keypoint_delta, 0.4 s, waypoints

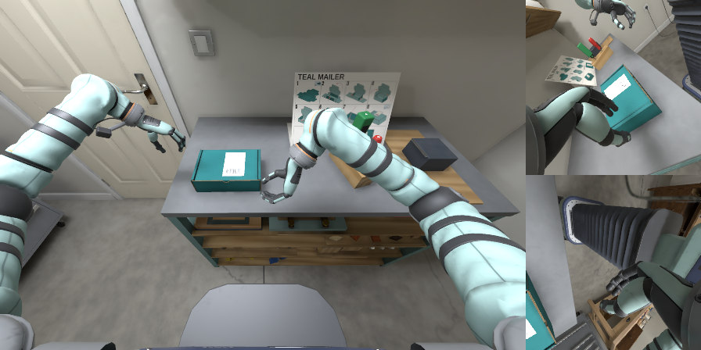R 8 376 264, -78 58 25, 8 48 -87, 17, tips 13 24 104, 18 54 105, 3 55 105. L -289 379 414, 0 100 0, -98 0 -18, 40, tips 12 -13 105, 18 -65 105, 3 -65 106. Base. Head 0 46. Camera 547, 0 78 63, 100 0 0

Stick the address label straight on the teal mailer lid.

done
